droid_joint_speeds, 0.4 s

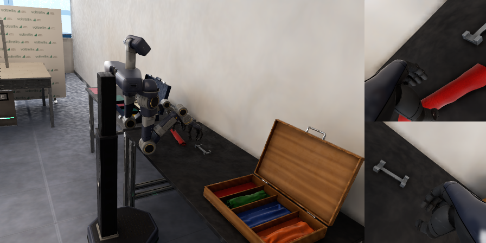R joints -26 7 28 128 -1 -97 -4, 410 -199 1023, 1 0 -100, 100 0 1, 24, tips 15 27 124, 21 66 125, 4 66 125, -13 67 122, -28 69 109. L joints 25 7 -28 105 6 -74 -1, 476 169 928, 0 -3 -100, -99 11 0, 64, tips 15 -7 124, 21 -86 125, 4 -86 125, -12 -87 122, -28 -90 109. Torso joints 686. Base. Camera -459 -1749 1799, 42 84 -35, 90 -42 8

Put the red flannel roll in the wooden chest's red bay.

[0.00, 0.00, 0.00, 0.00, 0.00, 0.00, 0.00, 0.75, 0.000, 0.000, 0.000, 0.000, 0.000, 0.000, 0.000, 0.000, 0.000, 0.000, 0.000, 0.000, 0.000, 0.000, 0.000, 0.01, -0.04, 0.01, -0.06, 0.00, 0.08, -0.03, 0.33, 0.000, 0.000, 0.000, 0.000, 0.000, 0.000, 0.000, 0.000, 0.000, 0.000, 0.000, 0.000, 0.000, 0.000, 0.000, 0.000, 0.000, 0.000, 0.000]
